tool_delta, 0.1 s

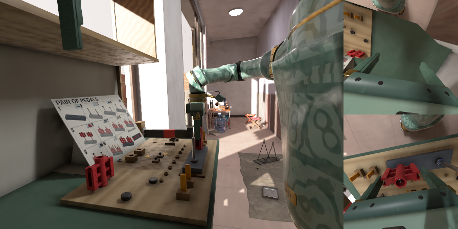R 97 170 706, 0 100 0, -23 0 -97, 104. L -126 -63 164, 0 100 0, -24 0 -97, 110. Base. Camera 1078, -1 13 99, 100 5 0

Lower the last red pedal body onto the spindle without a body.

R500500483 L500500500 B500500500
